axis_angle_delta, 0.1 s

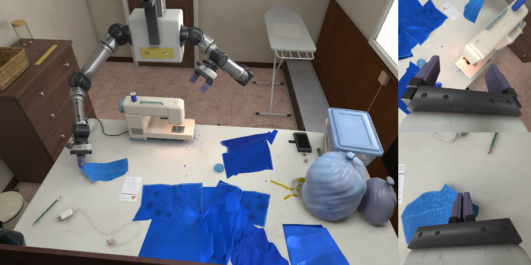R 730 -329 79, 73 7 -67, 10 -100 0, 2. L 423 272 391, 43 -59 -68, -81 -59 -1, 94. Base. Camera 1619 356 1186, -72 -5 -69, -6 100 -1

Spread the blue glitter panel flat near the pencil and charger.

right position: 0.2 -2.6 -2.4; rotation: -0.52 -0.46 -0.72 0.7; gripper: 0.0
base: 0.0 0.0 0.0
